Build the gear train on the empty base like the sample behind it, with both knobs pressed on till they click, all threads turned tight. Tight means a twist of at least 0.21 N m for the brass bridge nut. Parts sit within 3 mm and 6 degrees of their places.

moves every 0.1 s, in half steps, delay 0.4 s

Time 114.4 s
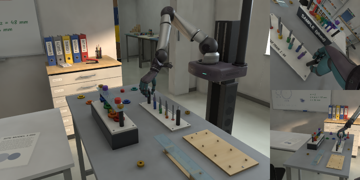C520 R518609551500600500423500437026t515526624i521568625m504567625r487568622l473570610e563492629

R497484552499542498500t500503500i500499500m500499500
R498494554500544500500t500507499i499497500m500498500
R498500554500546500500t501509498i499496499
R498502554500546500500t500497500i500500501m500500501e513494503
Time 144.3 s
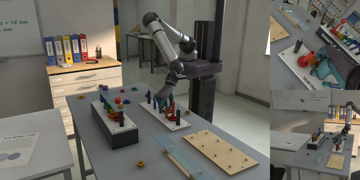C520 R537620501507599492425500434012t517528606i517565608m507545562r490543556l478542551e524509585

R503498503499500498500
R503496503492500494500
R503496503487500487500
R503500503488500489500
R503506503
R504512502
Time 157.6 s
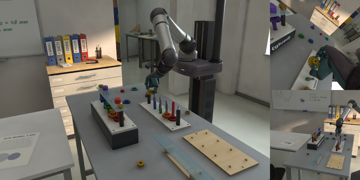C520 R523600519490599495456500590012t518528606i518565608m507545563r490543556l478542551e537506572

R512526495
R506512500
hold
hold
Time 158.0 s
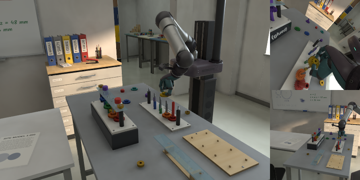C520 R537603510490599496463499593012t518528606i518565608m507545563r490543556l478542551e542511564

hold
hold
hold
R498498504
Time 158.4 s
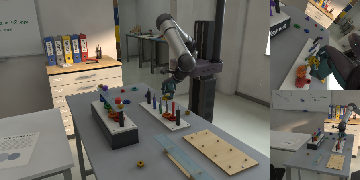C520 R538606510490599496464500593012t518528606i518565608m507545563r490543556l478542551e542512563

R500498506
hold
R501500504
hold
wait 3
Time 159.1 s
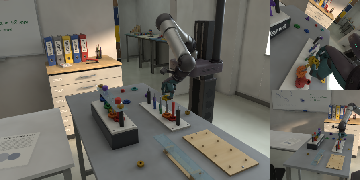C520 R538606510490599496464500593012t518528606i518565608m507545563r490543556l478542551e541512563

hold
R500498503
Rt498503499i501493496
R498502504
R500506503
R500512503
R501512502
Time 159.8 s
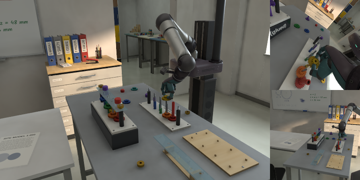C520 R538606510490599496464500593012t518528606i518565608m507545563r490543556l478542551e541512563

R501512504
R501510504
R501512504
R501512502
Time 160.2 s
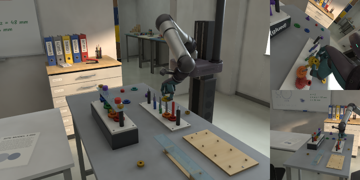C520 R538608510490599496464500593012t517528607i517565608m507545563r490543556l478542551e541513563

R501512502
R501512502
R503512503
R501512504
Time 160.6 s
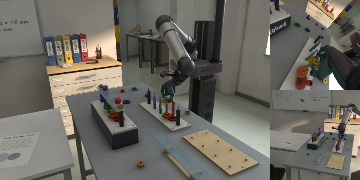C520 R538610511490599496464500593012t517528607i517565608m507545563r490543556l478542551e541515562

R501512504
R500512503
R501512502
R501512502
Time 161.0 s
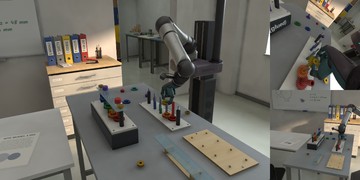C520 R538613510490599496464500593012t517528607i517565608m507545563r490543556l478542551e541516561

R503512503
R501512504
R500512503
R501512502
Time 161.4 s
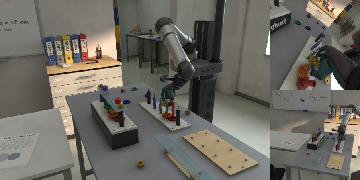C520 R538615510490599496464500593012t517528607i517565608m507545563r490543556l478542551e540518561

R501512502
R503512503
R501512504
R503512503
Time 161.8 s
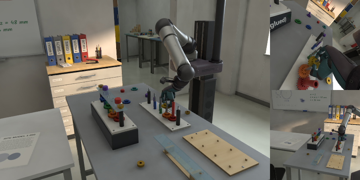C520 R538618510490599496464500593012t517528607i517565608m507545563r490543556l478542551e540519560

R501512502
R501512502
R501512502
R501512504
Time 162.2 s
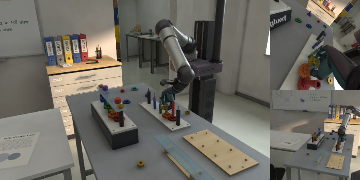C520 R538620511490599496464500593012t517528607i517565608m507545563r490543556l478542551e540521559

R501512504
hold
hold
hold
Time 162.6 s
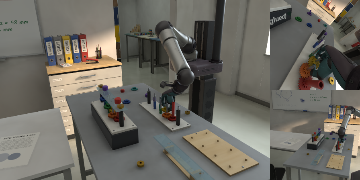C520 R538623510490599496464500593012t517528607i517565608m507545563r490543556l478542551e540522559

R501498502t500503498i501493497
R501496502t500501499i501497498
Rt500499500i500501500
Rt500497500i500502500
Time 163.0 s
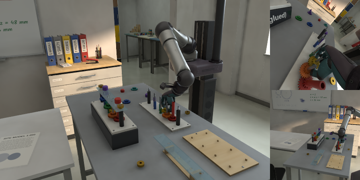C520 R538624511490599496464500593012t517528607i518565608m507545563r490543556l478542551e540523558

R500496503t499495500i499504500
hold
Rt499498500i499503500m500499503r500498502l500499502
Ri500502500m500498507r500499504l500499503
